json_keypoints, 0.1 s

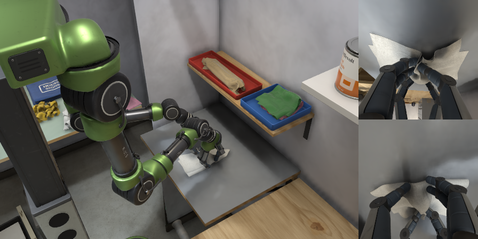R 503 -59 929, -1 0 -100, -100 -7 1, 31, tips 0 -24 146, 12 23 147, -12 24 147. L 494 20 927, 0 -44 -90, 100 1 0, 0, tips 0 6 145, 12 -8 146, -12 -10 146. Base. Camera -50 -884 1997, 35 68 -64, 86 -50 -7
{"right": {"points": [504.1, -59.4, 1049.4, 528.8, -57.2, 929.3, 478.2, -60.8, 929.6], "thumb": [0.0, -24.1, 145.7], "index": [11.5, 23.4, 146.8], "middle": [-11.5, 23.9, 146.7]}, "left": {"points": [493.5, 72.5, 1034.4, 503.6, 19.6, 926.7, 483.6, 19.4, 926.8], "thumb": [0.0, 6.5, 145.0], "index": [11.5, -8.2, 146.0], "middle": [-11.5, -9.7, 146.4]}, "base": [0.0, 0.0, 0.000]}

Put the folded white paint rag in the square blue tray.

{"right": {"points": [504.1, -59.5, 1049.5, 524.4, -57.6, 929.4, 482.8, -60.5, 929.6], "thumb": [0.0, -19.1, 145.7], "index": [11.5, 18.4, 146.8], "middle": [-11.5, 18.9, 146.7]}, "left": {"points": [493.6, 72.3, 1034.1, 503.6, 19.4, 926.4, 483.6, 19.2, 926.5], "thumb": [0.0, -9.4, 136.8], "index": [11.5, 3.8, 140.6], "middle": [-11.5, 3.2, 140.7]}, "base": [0.1, -0.1, 0.000]}
